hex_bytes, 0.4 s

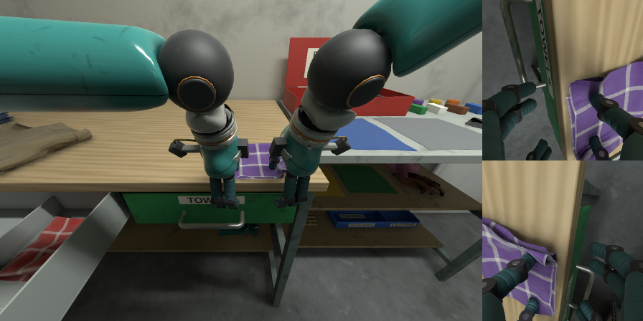R 79 236 284, -12 92 38, 15 39 -91, 65, tips 0 -42 146, 12 40 147, -12 40 146. L -18 236 280, 11 92 39, 12 -40 91, 65, tips 0 42 146, 12 -40 146, -12 -40 147. Base. Head 0 33. Camera 1056, 0 54 84, 100 0 0

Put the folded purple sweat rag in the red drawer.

80681D80F89A8097F1ABA80089C80080075B80080075B8007FE7F780D74D80882CAB98007717FF8008A580080089F800800800800800800
